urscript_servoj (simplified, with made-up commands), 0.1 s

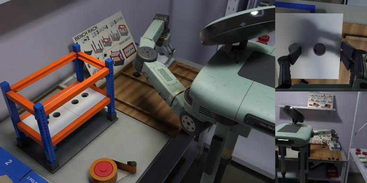R joints 16 101 93 60 77 79 8, 682 -531 88, 3 -23 -97, -100 -10 -1, 98. Torso joints 618. Base. Camera -35 839 1043, 42 -65 -63, -83 -56 2
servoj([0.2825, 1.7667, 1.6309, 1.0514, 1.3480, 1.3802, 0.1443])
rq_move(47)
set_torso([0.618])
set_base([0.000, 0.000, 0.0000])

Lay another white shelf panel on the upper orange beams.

servoj([0.2610, 1.8140, 1.6199, 1.0712, 1.3309, 1.4328, 0.1113])
rq_move(67)
set_base([0.000, 0.000, 0.0001])
